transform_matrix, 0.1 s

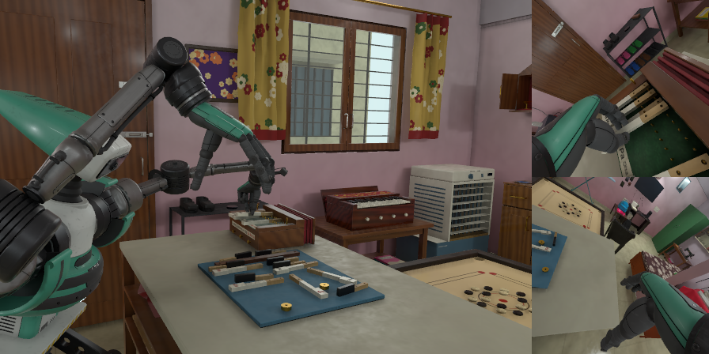R 482 -240 359, 0 0 -100, 100 0 0, 96, tips 15 -12 123, 21 106 124, 4 106 125, -13 107 122, -28 104 102. L 497 704 107, -6 -2 -100, 43 -90 0, 9, tips 16 -34 125, 24 -58 126, 7 -58 125, -10 -41 59, -21 -41 53. Base. Camera 529 -940 466, 1 99 -13, 100 -1 2
right matrix: 0.000 1.000 -0.002 0.482 1.000 0.000 0.000 -0.240 0.000 -0.002 -1.000 0.359; gripper: 0.096; thumb: 0.015 -0.012 0.123; index: 0.021 0.106 0.124; middle: 0.004 0.106 0.125; ring: -0.013 0.107 0.122; little: -0.028 0.104 0.102
left matrix: 0.902 0.428 -0.061 0.497 0.427 -0.904 -0.024 0.704 -0.066 -0.004 -0.998 0.107; gripper: 0.009; thumb: 0.016 -0.034 0.125; index: 0.024 -0.058 0.126; middle: 0.007 -0.058 0.125; ring: -0.010 -0.041 0.059; little: -0.021 -0.041 0.053
base: 0.000 0.000 0.000

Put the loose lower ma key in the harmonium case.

right matrix: 0.000 1.000 -0.002 0.482 1.000 0.000 0.000 -0.241 0.000 -0.002 -1.000 0.359
left matrix: 0.898 0.437 -0.061 0.497 0.436 -0.900 -0.023 0.701 -0.065 -0.006 -0.998 0.105; gripper: 0.000; thumb: 0.017 -0.042 0.123; index: 0.023 -0.053 0.124; middle: 0.006 -0.054 0.124
